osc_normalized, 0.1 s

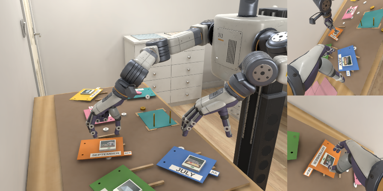R 688 133 77, 0 3 -100, 97 -23 0, 57, tips 15 11 124, 24 83 126, 6 83 125, -10 40 66, -22 39 60. L 440 350 147, 0 0 -100, -83 56 0, 96, tips 15 12 123, 21 -106 124, 4 -106 125, -13 -107 122, -28 -104 102. Base. Camera 815 876 518, -31 -87 -39, -94 34 -2

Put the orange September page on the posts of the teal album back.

[0.000, 0.000, 0.000, 0.000, 0.000, 0.000, -0.19, 0.000, 0.000, 0.000, 0.000, 0.000, 0.000, 0.000, 0.000, 0.000, 0.000, 0.000, 0.000, 0.000, 0.000, 0.000, 0.000, 0.000, 0.000, 0.000, 0.000, 0.000, -1.00, 0.000, 0.000, 0.000, 0.000, 0.000, 0.000, 0.000, 0.000, 0.000, 0.000, 0.000, 0.000, 0.000, 0.000, 0.000, 0.000, 0.000, 0.000]
